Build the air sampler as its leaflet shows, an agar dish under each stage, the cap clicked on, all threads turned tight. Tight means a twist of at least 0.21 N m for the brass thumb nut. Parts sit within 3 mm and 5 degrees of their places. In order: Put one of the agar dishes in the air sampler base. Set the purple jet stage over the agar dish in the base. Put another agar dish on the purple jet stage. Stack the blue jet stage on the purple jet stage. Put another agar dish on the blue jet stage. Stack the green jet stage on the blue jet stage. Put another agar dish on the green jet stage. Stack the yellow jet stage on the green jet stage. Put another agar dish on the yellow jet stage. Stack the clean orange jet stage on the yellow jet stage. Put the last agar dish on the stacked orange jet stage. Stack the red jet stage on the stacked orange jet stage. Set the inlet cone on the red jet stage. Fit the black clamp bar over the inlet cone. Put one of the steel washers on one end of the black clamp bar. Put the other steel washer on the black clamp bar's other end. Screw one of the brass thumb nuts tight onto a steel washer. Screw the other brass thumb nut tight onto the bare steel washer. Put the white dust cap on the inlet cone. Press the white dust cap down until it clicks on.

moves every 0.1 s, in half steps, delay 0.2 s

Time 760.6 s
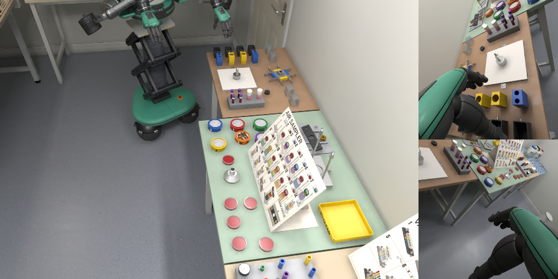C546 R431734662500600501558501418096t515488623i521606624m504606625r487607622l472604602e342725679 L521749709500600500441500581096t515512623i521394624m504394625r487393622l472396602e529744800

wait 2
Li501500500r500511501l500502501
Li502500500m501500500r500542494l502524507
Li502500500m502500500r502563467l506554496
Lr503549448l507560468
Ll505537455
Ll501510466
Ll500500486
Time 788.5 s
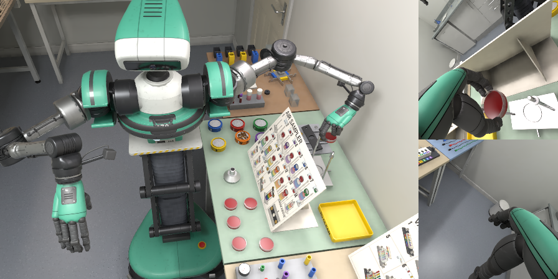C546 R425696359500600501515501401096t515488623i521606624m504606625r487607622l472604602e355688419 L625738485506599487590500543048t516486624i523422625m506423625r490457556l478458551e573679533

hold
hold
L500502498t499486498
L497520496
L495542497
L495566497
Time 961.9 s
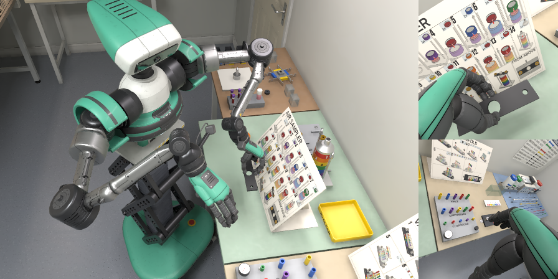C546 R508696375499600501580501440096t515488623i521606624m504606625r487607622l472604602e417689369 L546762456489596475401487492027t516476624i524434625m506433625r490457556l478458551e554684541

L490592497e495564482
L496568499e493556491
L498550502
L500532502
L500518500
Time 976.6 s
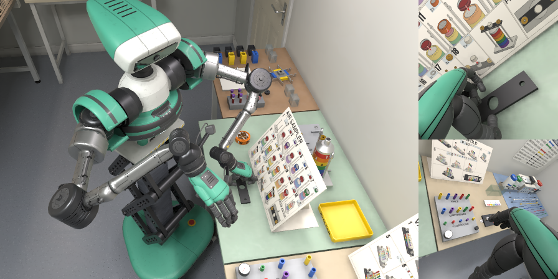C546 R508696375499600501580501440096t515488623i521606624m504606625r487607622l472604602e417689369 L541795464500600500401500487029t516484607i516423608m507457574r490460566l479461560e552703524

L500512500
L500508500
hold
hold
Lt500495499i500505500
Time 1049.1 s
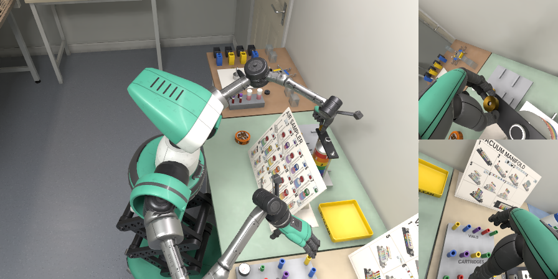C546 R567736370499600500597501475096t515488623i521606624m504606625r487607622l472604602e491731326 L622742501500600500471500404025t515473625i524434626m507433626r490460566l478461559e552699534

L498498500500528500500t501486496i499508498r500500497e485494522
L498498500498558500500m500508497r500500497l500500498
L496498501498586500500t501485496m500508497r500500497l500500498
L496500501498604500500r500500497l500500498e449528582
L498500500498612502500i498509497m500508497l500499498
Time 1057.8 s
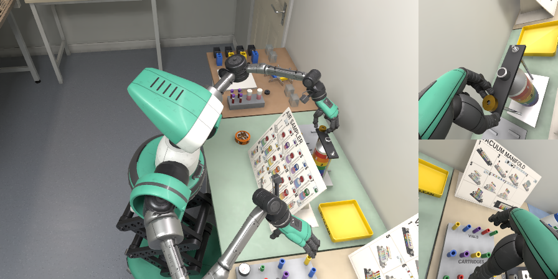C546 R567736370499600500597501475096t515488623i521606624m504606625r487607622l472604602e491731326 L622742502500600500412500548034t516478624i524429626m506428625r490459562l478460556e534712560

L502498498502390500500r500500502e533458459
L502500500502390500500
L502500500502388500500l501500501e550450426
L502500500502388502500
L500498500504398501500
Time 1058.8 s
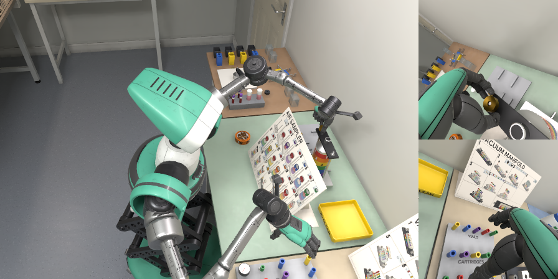C546 R567736370499600500597501475096t515488623i521606624m504606625r487607622l472604602e491731326 L622742501500600500470500405034t515478624i524429626m506428625r490459566l479461559e551697534

hold
Lt500495500i500506500m500505500
hold
Li500506500m500505500
Lt499496500i500502500m500505500
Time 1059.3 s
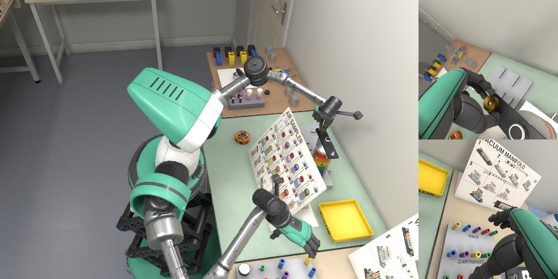C546 R567736370499600500597501475096t515488623i521606624m504606625r487607622l472604602e491731326 L622742501500600500471500404029t516475624i524432626m506431625r490459566l479461559e551697533

Lt499496500m500500499
Lt500495499i499505499m500502499
Lt501490497i499508498m500505498r500500497l500500497
Lt501489497m500507498
L498500500500518502500t501488497i498509498m500508498r500500497l501500497
L498500500500548502500m500507498r500500497l501499498
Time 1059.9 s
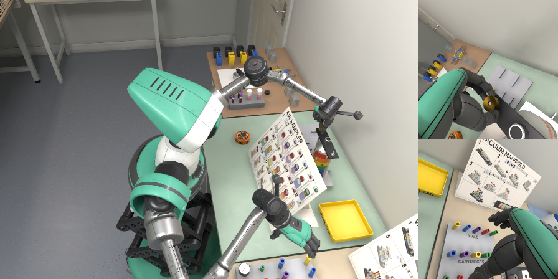C546 R567736370499600500597501475096t515488623i521606624m504606625r487607622l472604602e491731326 L622742501500600500471500404023t515472624i524434626m506433625r490459565l479461559e551697533

L498500500498576500500t501487497i498509498l501499498e463508564
L496500501498598500500t501485496i499510497m500507497r500500497l500500498
L496500499498610500500t501483495i499511497m500508497l500500498
L496500499498614500500r500499497l500500498
L496500499498614500500t500484495l500499498e454544561
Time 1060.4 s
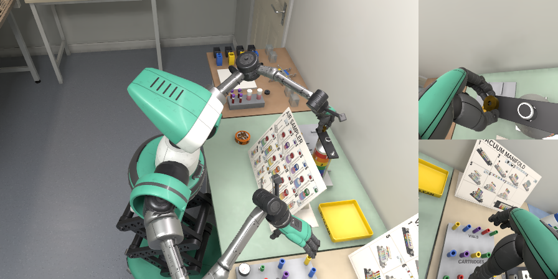C546 R567736370499600500597501475096t515488623i521606624m504606625r487607622l472604602e491731326 L622742501500600500427500431022t516472624i524435626m506435625r490459560l479460554e544699545

L496500499498614500500r500499498
L496500499498610500500
L498500500498606500500
L500500500498606502500m499510497r500499499l500499499
L498500500498606502500e525498480
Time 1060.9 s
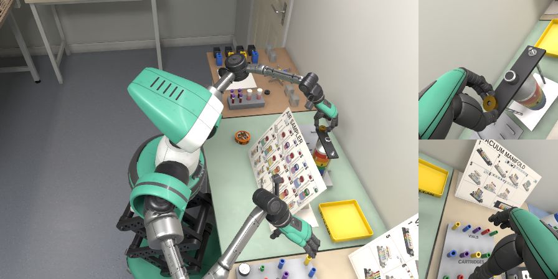C546 R567736370499600500597501475096t515488623i521606624m504606625r487607622l472604602e491731326 L622742501500600501404500529022t515471624i525435626m506434625r490458557l478459552e534711560

L500500502498608502500
L500498502498610502500
L500498502498608500500
L500498500498596500500e565494420
L500498500498574500500
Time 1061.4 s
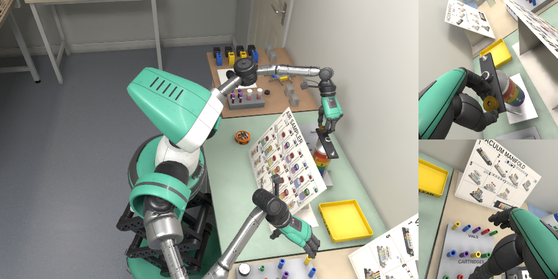C546 R567736370499600500597501475096t515488623i521606624m504606625r487607622l472604602e491731326 L622742502500600501472499596022t515472624i524436626m505435625r490458556l478458551e543711553

L500498500500540500500
Lt502483495m501507497
hold
Lt501484495
L500498500500498500500t501491497i499506498m500504498
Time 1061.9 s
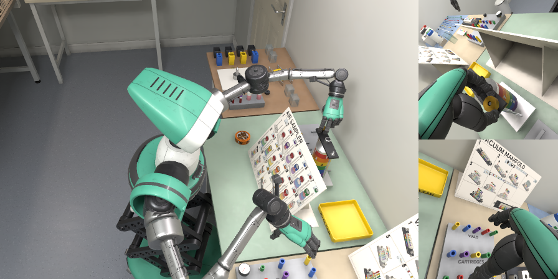C546 R567736370499600500597501475096t515488623i521606624m504606625r487607622l472604602e491731326 L622742502500600500526500597022t516472624i524436626m506435625r490458556l478458551e553711539

L498498500500492500500t500498500i500501500m500501500
L498498502500476500500t500501500i500499500m500499500
L498498502502448500500t500501500i500498500m500499500e461494552
L498500502502422500500t501501500i500498500m499498500
L496500501502404498500t501502500i499498500m499498500
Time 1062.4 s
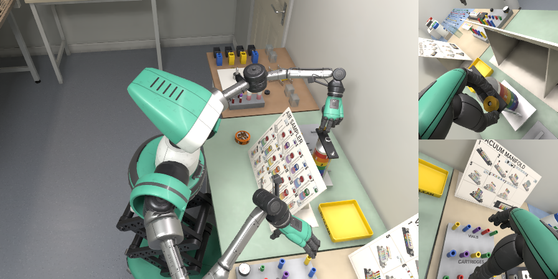C546 R567737370499600500597501475096t515488623i521606624m504606625r487607622l472604602e491731326 L622742502499600500513500599025t515474624i525434626m507433626r490458556l478458551e552711542

L496500501500394498500t500504500i499494500m500495500r500501502l500501501
L498500498500392498500t499503500i499495499r500503503l501503503
L497500496500396498500i500497499m500498500r500501506l500501504e458498532
L499500496500396498500r500501504l500501503
L500498498500396500500r500500503l500499504
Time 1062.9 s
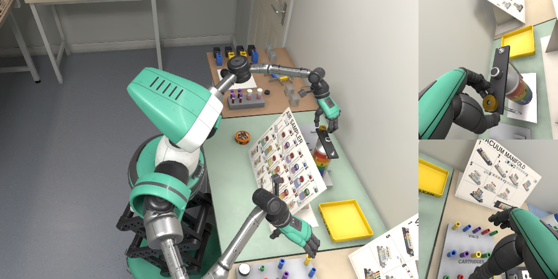C546 R567736370499600500597501475096t515488623i521606624m504606625r487607622l472604602e491731326 L622742502499600501436499577034t516477624i524429626m506428626r490459558l478460552e536712558

L500498498500394500500i500501500r500500502l501501504
L500500498502392500500r500500502l501501504e525460466
L502500500502390500500r500500502
L502498500502388500500r500500502
L502500500504388499500r500500502e551450420
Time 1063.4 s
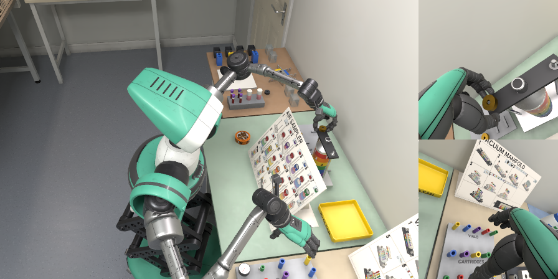C546 R567736370499600500597501475096t515488623i521606624m504606625r487607622l472604602e491731326 L622742501500600499402500480035t515478624i524429625m506428626r490460564l479461559e536707557

L502500500504392501500
L500498500502404502500
L500500498502424502500
L500500498502456502500
hold
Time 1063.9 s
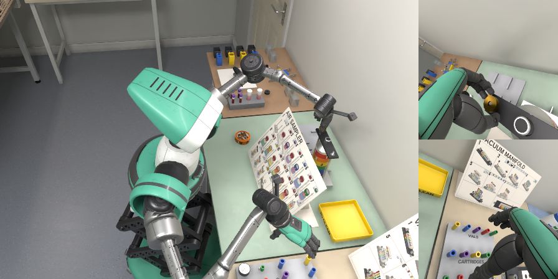C546 R567736370499600500597501475096t515488623i521606624m504606625r487607622l472604602e491731326 L622742501501600500453500412034t515478624i524429625m506428626r490460566l479461560e548697538

L498500500500498500500
hold
hold
Lt500497500i500503500m501504500
Lt500495500i500505500m501506500
Lt500495500m500506500
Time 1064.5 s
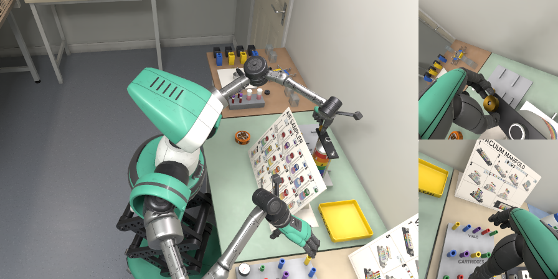C546 R567736370499600500597501475096t515488623i521606624m504606625r487607622l472604602e491731326 L622742501500600500471500404034t515478624i524429625m506428626r490460566l479461560e551697533

Lt500495500i500505500m500501499
Lt500496500i500505500m500500499
Lt500497499i499501500m500504499
Lt500491497i499504498m500507498r500500498l500499498
Lt501489497i499505498m500508498r500500497l501500497
L498498500500504500500i499506498r500500497l501500497e494494503
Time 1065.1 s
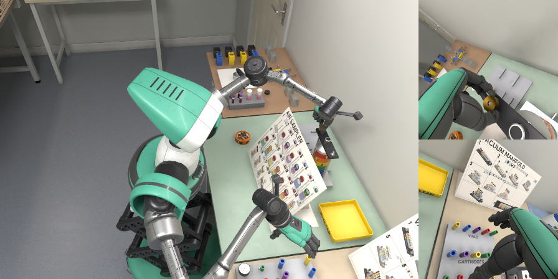C546 R567736370499600500597501475096t515488623i521606624m504606625r487607622l472604602e491731326 L622742501500600500471500404024t515473624i524434626m506433625r490460566l479461560e551697533

L498498500498530500500t501488497r500500497l501500497e483494525
L498498500498562500500m499507498r500500497
L496498501498588500500i499506499r500500497l500500498
L496500501500604500500t500488497r500500497l500500498e451530582
L498500498500612500500t500486496i499508498m500508497l500500498
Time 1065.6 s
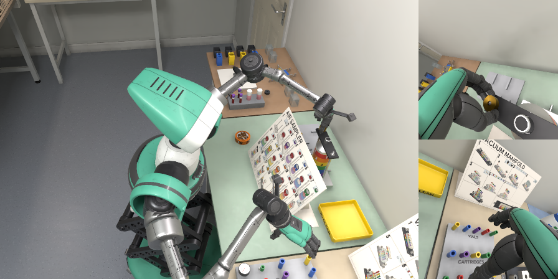C546 R567736370499600500597501475096t515488623i521606624m504606625r487607622l472604602e491731326 L622742501500600500442500418023t516472624i524434625m506434625r490460561l479461555e548696539

L496500499498612502500t499484495i499509497m500509497r500499498l500499498
L496500501498612502500e458546557
L498500500498612500500r499499498l500499499
L498500500496610501500l500499499
L498498500496608501500
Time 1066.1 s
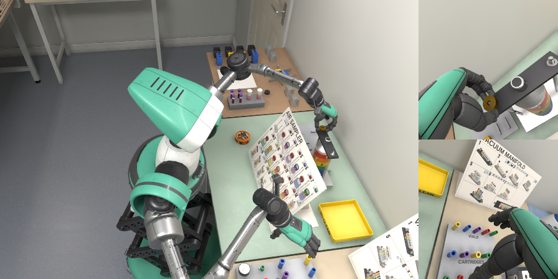C546 R567736370499600500597501475096t515488623i521606624m504606625r487607622l472604602e491731326 L622742501499600501400499497022t515471624i524434625m506434626r491459558l479460552e536707557

L498498500498608500500r500498499l500499499
L500498502498608502500e534494471
L500498502498610502500
L500498500498610500500
L500498500498600500500
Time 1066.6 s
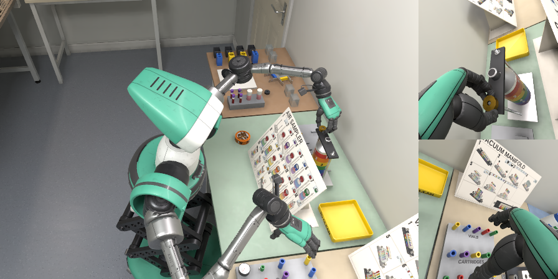C546 R567736370499600500597501475096t515488623i521606624m504606625r487607622l472604602e491731326 L622742502499600501453499588022t515471624i524434625m506434626r490458556l478458551e537711557

L500498500498584500500e560492423
L500496500500552500500
L500496500502520500500
hold
L498496500500500500500
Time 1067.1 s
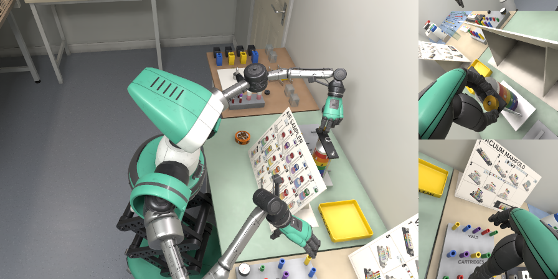C546 R567737370499600500597501475096t515488623i521606624m504606625r487607622l472604602e491731326 L622742502500600500522500598022t515471624i524435625m506434626r490457556l478458551e552710541

Lt500486496i498507498m500507497
L500498500500494500500t500494499i499503500m500503499
L498496500500484500500t500501500i500499500m500499500
L498498500502458500500t500501500m500499500
L498500500502428500500t500501500i500498500m500498500
L496500501502404498500t501502500i500498500m500498500e434500576
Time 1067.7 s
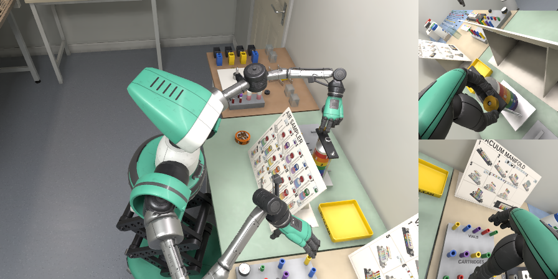C546 R567736370499600500597501475096t515488623i521606624m504606625r487607622l472604602e491731326 L622742502500600500517500598024t515473624i524434625m506433626r490457556l478458551e551710542

L496500501500394498500t501503500i500496500m500496500
L496500499500392498500
L498500498500392498500i500499500r500500501l500500501
L499500496500392498500t500501500r500500503l500502504
L499500496500392500500i499500500r500501503l500501503e492478499
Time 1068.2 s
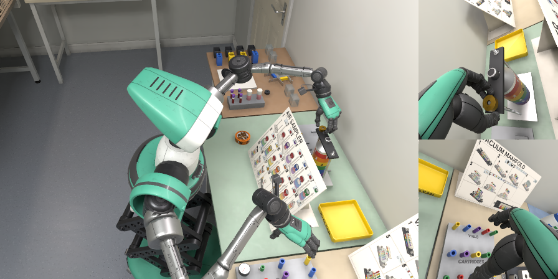C546 R567736370499600500597501475096t515488623i521606624m504606625r487607622l472604602e491731326 L622742502499600501446499584031t515476624i524430625m506430626r490457556l478458551e536711558

L500500498500392500500i500499500r500502507l501502505
L500498500502388500500l500500503
L502500500502384500500r500500504l500500503e539448446
L502500500502382500500r500500502l500500502
L502498500504386499500r500500502
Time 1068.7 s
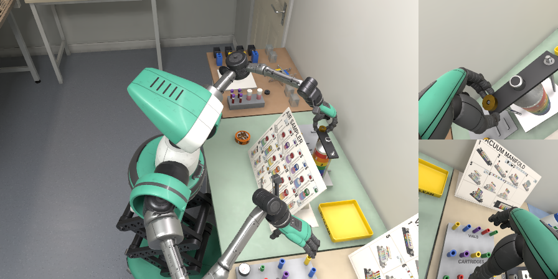C546 R567736370499600500597501475096t515488623i521606624m504606625r487607622l472604602e491731326 L622742501500600499401500489034t515477624i524429625m506429626r490459563l478460556e536706557

L500500500504400501500e551466416
L500500500502426502500l501500501
L500498500502462502500
hold
Ll500501501
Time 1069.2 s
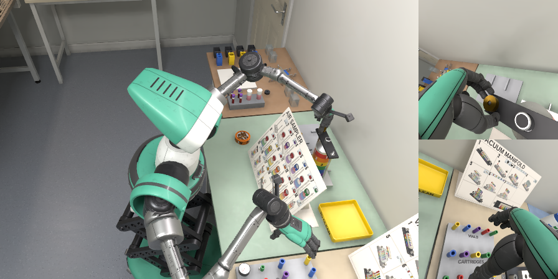C546 R567737370499600500597501475096t515488623i521606624m504606625r487607622l472604602e491731326 L622742501501600500450500414034t515477624i524429625m506429626r490459566l478460559e547696539

hold
Lt500496500i500504500m501505499
Lt500495500m501506499
Li500504500
Lt500496500i500505500m499500500
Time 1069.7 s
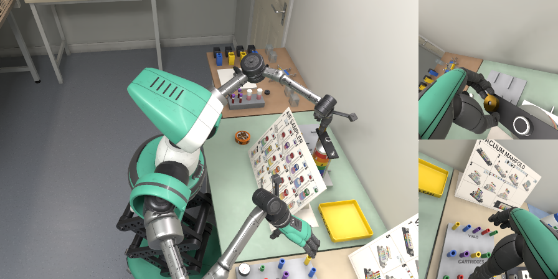C546 R567736370499600500597501475096t515488623i521606624m504606625r487607622l472604602e491731326 L622742501500600500454500411032t515476624i524430625m506430626r490459566l479461560e548696537

Lt500498500i499501500m500501500
Lt500489497i499504499m500505498r500500498l500499498
Lt501483495i498507498m500508497r500500497l501500497
Li499508498r500500497l501499497
L498500500500512500500t502484495i499509497m499509497r500500497l501499497
L498502500498540500500r500500497
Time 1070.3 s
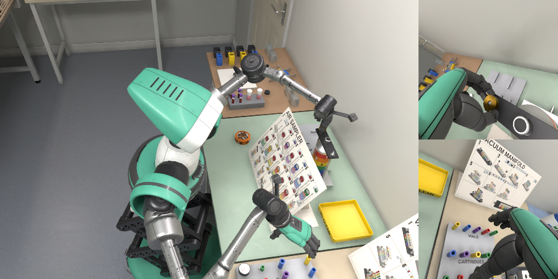C546 R567736370499600500597501475096t515488623i521606624m504606625r487607622l472604602e491731326 L622742501500600500454500411024t515472624i524433625m507433625r490459565l478461559e548696537

L498502502498570500500r500500497l500500498e466516559
L498502502498594500500t501484495i499509498r500500497l500500498
L498502500498608500500t500481494i498510498m500509497l500500498
L498502500498612500500t500479493i498512497m500510497r500499497l500499498e451550570
L498504498498612502500t500478492m500511496l500499498
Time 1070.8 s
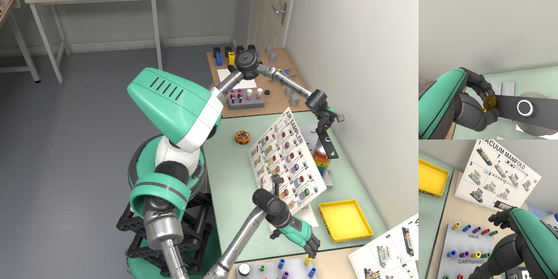C546 R567736370499600500597501475096t515488623i521606624m504606625r487607622l472604602e491731326 L622742501500600500425500434022t517471624i524433625m505434625r490459560l479460555e542699548

L498502498498610502500
L498502500498608500500t500479493r499499499l500499499
L498502500498604500500e503518504
L498502500498596500500
L500502498496580503500
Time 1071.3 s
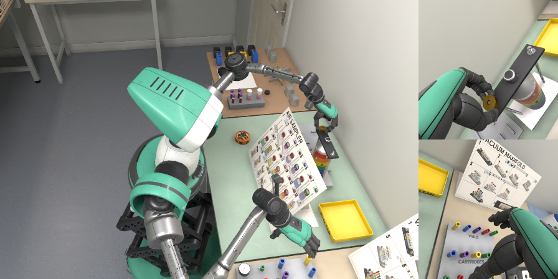C546 R567736370499600500597501475096t515488623i521606624m504606625r487607622l472604602e491731326 L622742502500600501408499540021t516470624i524433625m505434625r490458557l478459552e533711560

L500502498498568502500e529496476
L500500498498564502500t498478492r500499499
L498500498498554502500
L498500498500532500500t495478492i499512496m501509497
hold
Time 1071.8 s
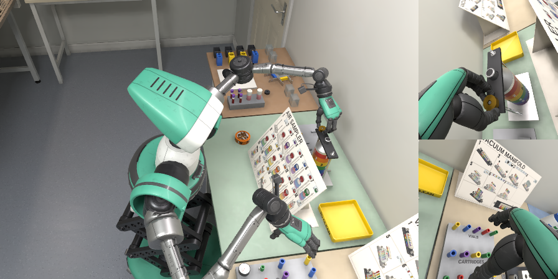C546 R567736370499600500597501475096t515488623i521606624m504606625r487607622l472604602e491731326 L622743502500600500453500588021t519470624i524434625m505436624r490458556l478458551e540711555

hold
hold
L498500498500516502500t493478492
L498500498500530502500
L498500498500524500500
